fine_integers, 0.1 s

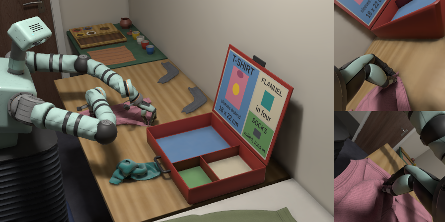R 400 -4 816, 1 18 -98, 11 98 18, 0, tips 13 31 105, 18 42 105, 3 39 105. L 630 -153 793, 0 0 -100, -94 33 0, 0, tips 13 -28 104, 17 -40 105, 3 -41 105. Base. Camera 62 -1792 1882, 32 80 -51, 92 -38 -2
39993,-402,81641,1726,31196,2880,0,1321,3120,10515,1817,4184,10542,293,3932,10482,62986,-15300,79311,-18183,25604,-2,0,1252,-2838,10437,1748,-4006,10464,349,-4146,10497,0,0,0

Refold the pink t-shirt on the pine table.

40031,-403,81618,1731,31198,2880,0,1838,7196,8017,1422,1468,8838,517,2658,9666,63025,-15253,79059,-18180,25592,-10,0,1837,-6687,8168,1451,-1601,8961,447,-2747,9697,-10,7,-2
